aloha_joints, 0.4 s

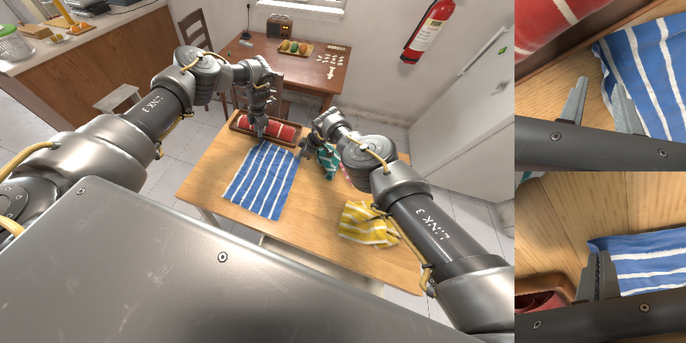R joints 75 -17 -131 17 -44 38 56, 653 29 867, 3 31 -95, -100 0 -3, 2. L joints 87 13 -116 48 -67 14 -93, 667 242 934, 3 0 -100, -66 -75 -2, 30. Torso joints 838. Base. Camera 115 26 1519, 50 20 -84, 37 -93 0
[1.523, 0.228, -2.017, 0.830, -1.164, 0.248, -1.625, 0.27, 1.304, -0.302, -2.284, 0.296, -0.774, 0.663, 0.984, 0.02, 0.838, 0.000, 0.000, 0.000]

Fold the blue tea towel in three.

[1.492, 0.189, -1.966, 0.712, -1.200, 0.233, -1.411, 0.27, 1.304, -0.303, -2.285, 0.295, -0.773, 0.663, 0.986, 0.00, 0.838, 0.000, 0.000, 0.000]
